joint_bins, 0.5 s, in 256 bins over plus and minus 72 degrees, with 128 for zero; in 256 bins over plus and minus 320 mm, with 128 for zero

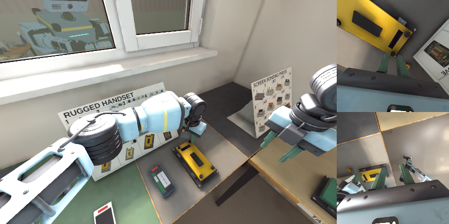R joints 134 74 -94 131 -77 96 -61, 361 -319 226, 0 0 -100, -88 -48 0, 40. L joints 105 -12 -91 54 82 -81 -157, 533 -127 64, 3 -7 -100, 68 73 -3, 22. Torso joints 422. Base. Head -3 41. Camera 190 -4 538, 75 -4 -66, -5 -100 0

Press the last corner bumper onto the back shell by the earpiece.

128 128 128 128 128 128 128 92 128 121 128 116 129 122 129 50 128 128 128 128 128 128
